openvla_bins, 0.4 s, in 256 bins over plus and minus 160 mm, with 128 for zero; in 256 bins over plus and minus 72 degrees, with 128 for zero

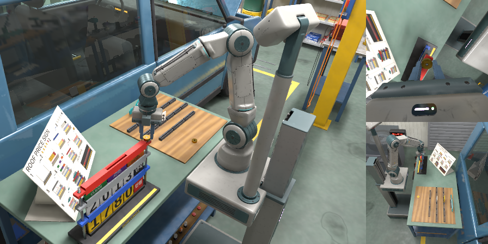R -143 53 1275, -9 82 57, 100 9 3, 29. Base. Camera 1905, 9 -82 -56

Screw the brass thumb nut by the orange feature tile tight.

128 128 128 121 193 174 0 128 128 128
